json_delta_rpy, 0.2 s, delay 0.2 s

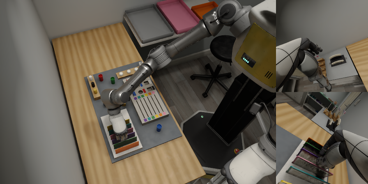R 710 -211 96, 2 9 -100, 29 95 9, 3, tips 16 37 134, 17 65 136, 7 47 80, -11 43 71. L 647 224 557, 0 0 -100, -100 0 0, 104, tips 9 10 133, 25 -112 135, 7 -113 135, -11 -113 131. Base. Camera 920 199 1156, -34 -46 -82, -81 59 0

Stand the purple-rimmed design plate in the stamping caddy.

{"right": {"position": {"x": 0.2, "y": 0.2, "z": -0.9}}, "left": {"position": {"x": 0.4, "y": 0.0, "z": -0.2}}}
